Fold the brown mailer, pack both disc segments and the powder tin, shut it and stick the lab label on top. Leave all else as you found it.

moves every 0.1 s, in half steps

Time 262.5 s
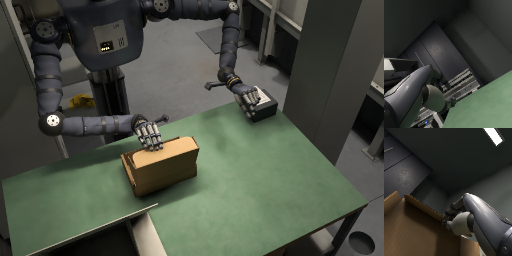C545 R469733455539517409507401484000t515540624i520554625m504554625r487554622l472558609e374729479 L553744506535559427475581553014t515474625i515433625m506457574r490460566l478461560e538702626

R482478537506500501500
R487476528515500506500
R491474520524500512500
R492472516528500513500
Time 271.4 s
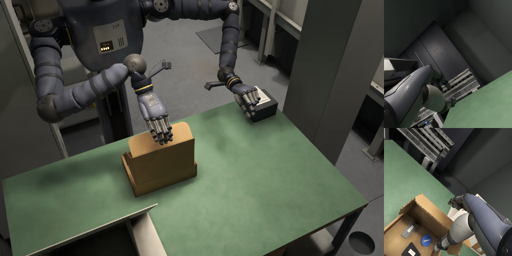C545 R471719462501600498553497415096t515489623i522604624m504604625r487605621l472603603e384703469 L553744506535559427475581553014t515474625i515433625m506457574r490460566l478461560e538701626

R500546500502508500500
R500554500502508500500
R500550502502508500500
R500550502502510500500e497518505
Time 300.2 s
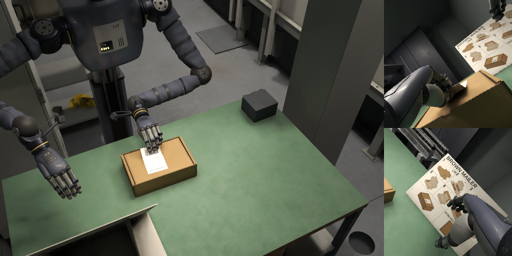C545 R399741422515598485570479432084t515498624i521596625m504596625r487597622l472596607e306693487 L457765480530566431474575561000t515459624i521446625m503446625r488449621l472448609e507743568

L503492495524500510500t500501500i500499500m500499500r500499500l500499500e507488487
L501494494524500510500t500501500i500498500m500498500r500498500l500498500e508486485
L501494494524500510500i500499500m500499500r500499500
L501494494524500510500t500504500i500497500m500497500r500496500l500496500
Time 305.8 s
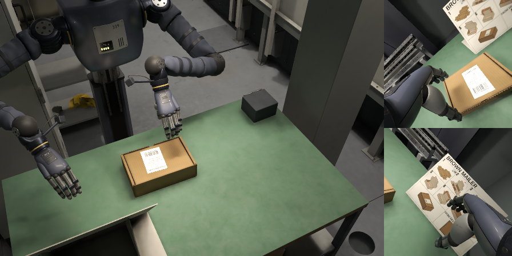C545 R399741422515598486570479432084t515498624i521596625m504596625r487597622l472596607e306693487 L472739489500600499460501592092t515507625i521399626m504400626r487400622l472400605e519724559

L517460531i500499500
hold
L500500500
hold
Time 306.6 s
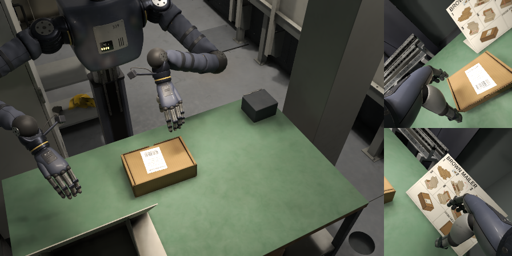C545 R399741422515598485570479432084t515498624i521596625m504596625r487597622l472596607e306693487 L474736491500600500460500592094t515508624i521399626m504399626r487399622l472399604e521722560

hold
hold
hold
hold
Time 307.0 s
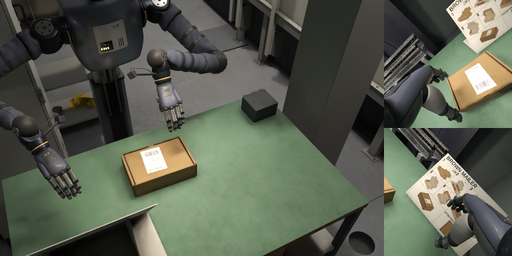C545 R399741422515598485570479432084t515498624i521596625m504596625r487597622l472596607e306693487 L474736491500600500460500592094t515508624i521399626m504399626r487399622l472399604e521722560

hold
hold
hold
hold
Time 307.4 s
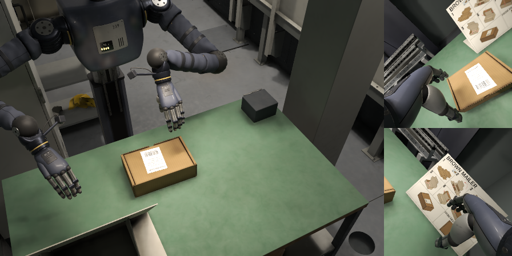C545 R399741422515598485570479432084t515498624i521596625m504596625r487597622l472596607e306693487 L474736491500600500460500592094t515508624i521399626m504399626r487399622l472399604e521722560

done
